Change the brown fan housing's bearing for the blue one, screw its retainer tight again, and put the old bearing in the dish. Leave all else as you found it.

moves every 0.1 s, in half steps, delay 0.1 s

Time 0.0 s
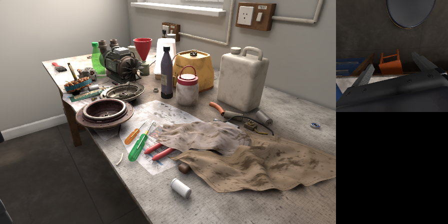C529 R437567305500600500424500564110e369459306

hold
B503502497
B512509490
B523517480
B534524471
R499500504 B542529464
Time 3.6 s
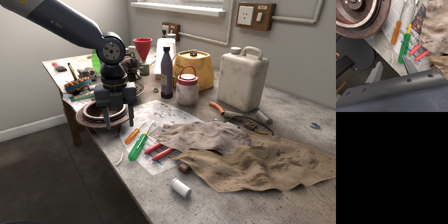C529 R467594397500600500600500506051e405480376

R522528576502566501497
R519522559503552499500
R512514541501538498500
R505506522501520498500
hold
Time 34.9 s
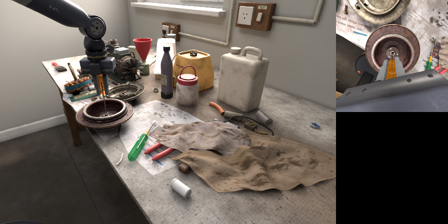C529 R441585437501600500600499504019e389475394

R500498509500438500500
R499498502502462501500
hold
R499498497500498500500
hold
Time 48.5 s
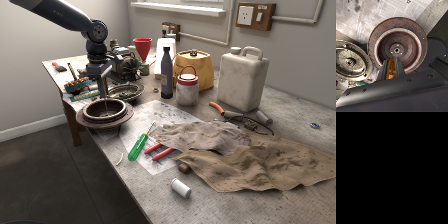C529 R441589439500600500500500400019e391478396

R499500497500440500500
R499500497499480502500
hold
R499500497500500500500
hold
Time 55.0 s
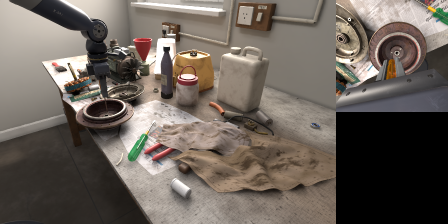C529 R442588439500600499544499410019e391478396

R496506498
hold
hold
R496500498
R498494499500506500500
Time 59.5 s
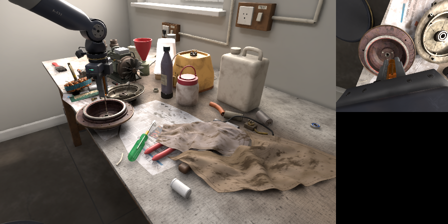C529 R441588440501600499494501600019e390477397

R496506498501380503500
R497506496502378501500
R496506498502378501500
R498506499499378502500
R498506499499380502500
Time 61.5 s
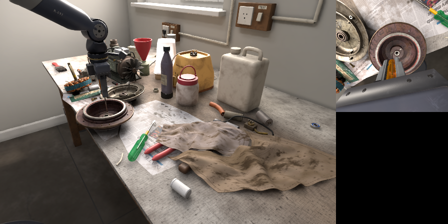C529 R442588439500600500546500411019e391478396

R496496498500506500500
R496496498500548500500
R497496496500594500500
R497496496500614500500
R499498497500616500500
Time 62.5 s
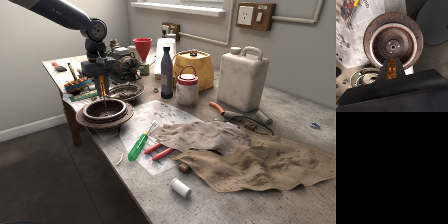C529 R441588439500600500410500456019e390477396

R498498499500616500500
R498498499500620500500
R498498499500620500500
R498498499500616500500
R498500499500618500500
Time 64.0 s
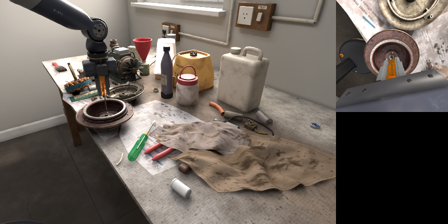C529 R441588440499600500597501523019e390477396

R499498497500618500500
R499498497500610500500
R499504497500568500500
R499508497500516500500
R498506499500454500500
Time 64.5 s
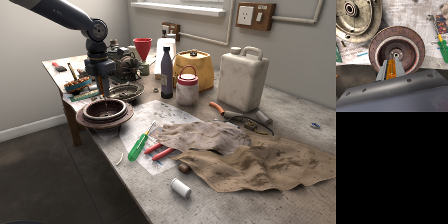C529 R441588440500600500582500442019e391477396

R498506499500404500500
R498506499500382500500
R498506499500380500500
R497506501500380500500
R497506501500380500500
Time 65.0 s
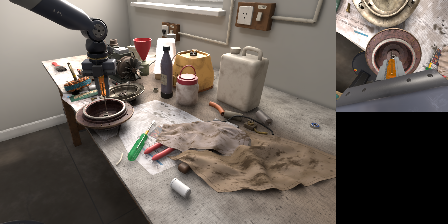C529 R441588440500600500598500518019e391478396

R497506501502378501500
R498506499502378501500
R496506498502380501500
R496506498502380501500
R496506498502378501500
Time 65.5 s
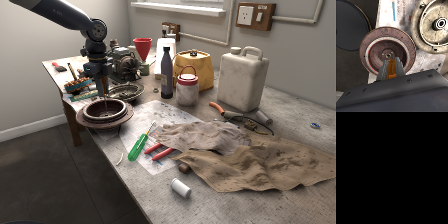C529 R441588440500600499528501596019e390477397

R496506498501378503500
R496506498501380503500
R496506498501380503500
R497506496502380501500
R499506497502378501500
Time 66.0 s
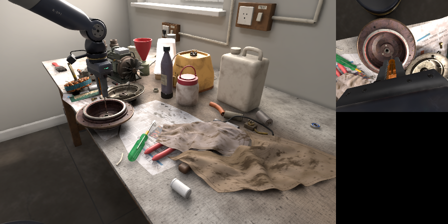C529 R441588440500600499418501558019e390477396

R499506497501380503500
R498506499499380502500
R498506499500380500500
R498506499502380501500
R498506499501378503500
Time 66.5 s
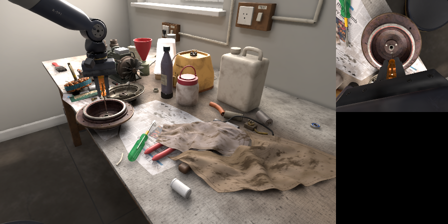C529 R441588439501600499412500452019e390477396

R498506499501380503500
R498506499501380503500
R498506499502378501500
R498506499500380500500
R497506501500388500500
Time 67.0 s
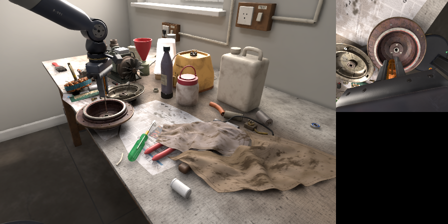C529 R441588439501600500506500400019e390477396

R497506501499428502500
R498508499501474503500
hold
hold
hold
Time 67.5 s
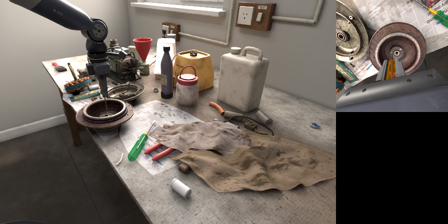C529 R442588439500600500546500411019e391477396

R496502498
R496496498502506501500
R496496498500548500500
R499496497500592500500
R499498497500612500500
R497498496500618500500
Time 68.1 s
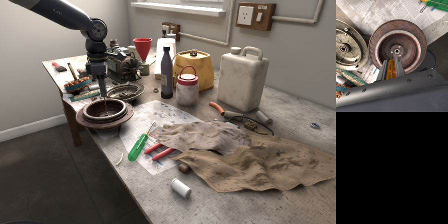C529 R441588439500600500512500401019e390477396

R496498498500618500500
R496498498500618500500
R496498498500620500500
R496498498500618500500
R498498499500618500500
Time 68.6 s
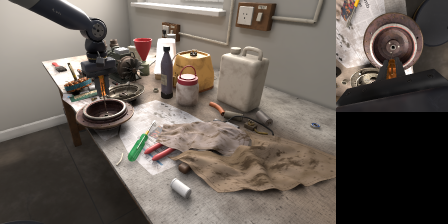C529 R441588439500600500410500456019e390477396

R497498501500618500500
R497498501500620500500
R498498499500618500500
R500498500500618500500
R500498500500618500500
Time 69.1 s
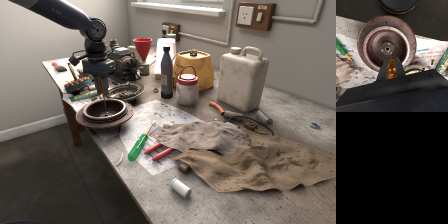C529 R440588440500600500421500562019e390477396

R500498500500618500500
R500498500500618500500
R500498500500620500500
R501498498500618500500
R501498498501618498500
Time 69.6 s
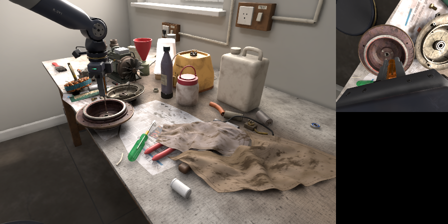C529 R441587440499600500510501599019e390477396

R501498498501618498500
R501498498500618500500
R501498498500620500500
R501500498500618500500
R502498496500618500500
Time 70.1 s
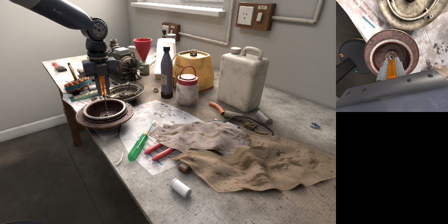C529 R441587440500600500597500523019e390477396

R500498496500618500500
R500498496500608500500
R499504497500568500500
R499508497500516500500
R498506499500454500500
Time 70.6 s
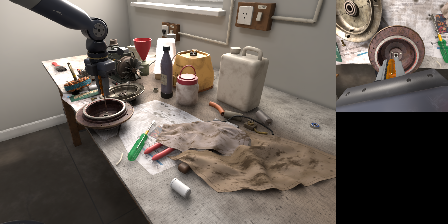C529 R441588440499600500582501442019e391477396

R498506499500404500500
R497506501500384500500
R497506501500380500500
R497506501502380501500
R496506500502380501500
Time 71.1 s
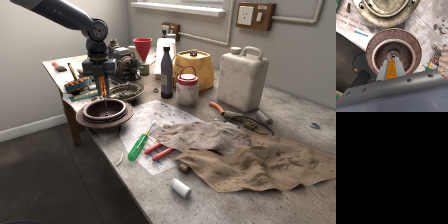C529 R441588440500600499596501528019e391478397

R496506500502380501500
R496506500502380501500
R496506498502380501500
R496506498501380503500
R496506498501380503500
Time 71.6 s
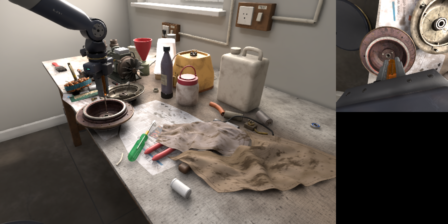C529 R441588440501600499527501596019e390477396

R496506498501378503500
R496506498501378503500
R497506496501378503500
R497506496501380503500
R497506496502380501500
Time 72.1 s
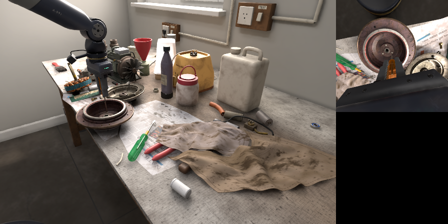C529 R441588439500600499418501557019e390477396

R497506496502380501500
R496506498499380502500
R498506499499378502500
R498506499499380502500
R499506497501380503500
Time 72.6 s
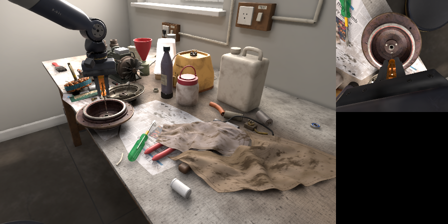C529 R441588439501600500412500452019e390477396

R499506497501378503500
R498506499502380501500
R498506499500378500500
R498506499500378500500
R498506499499388502500
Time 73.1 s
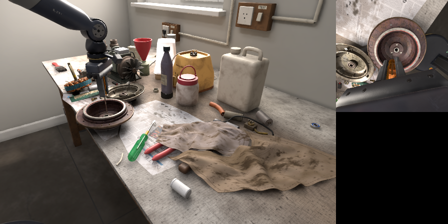C529 R441588439500600500505500400019e390477396

R498506499499428502500
R496506498500474500500
hold
hold
R498506499501498503500
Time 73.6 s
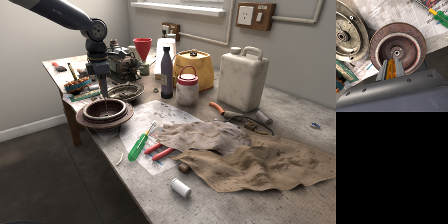C529 R442588439501600500546499411019e390477396

hold
R496500498
R496496498500506500500
R497494496500548500500
R497496496500594500500
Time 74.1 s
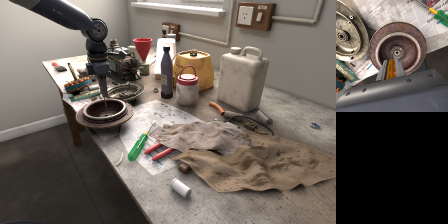C529 R441588439500600500540500408019e390477396

R497498496500614500500
R497498496500618500500
R497498496500618500500
R498498499500620500500
R498498499500620500500
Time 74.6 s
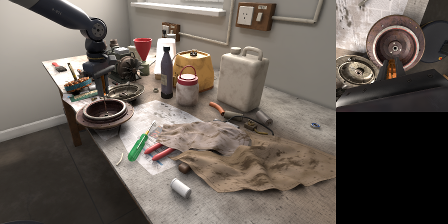C529 R441587439500600500448500415019e390477396

R498498499500618500500
R496498498500616500500
R496498500500616500500
R497498501500618500500
R500498500500618500500
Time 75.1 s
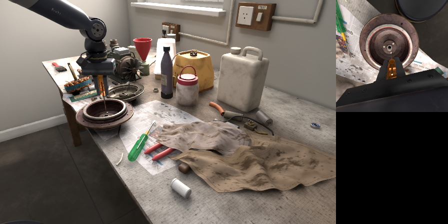C529 R440587439500600500402500521019e390476396

R500498500500618500500
R500498500500618500500
R498498499500618500500
R500500500500618500500
R500498500500618500500
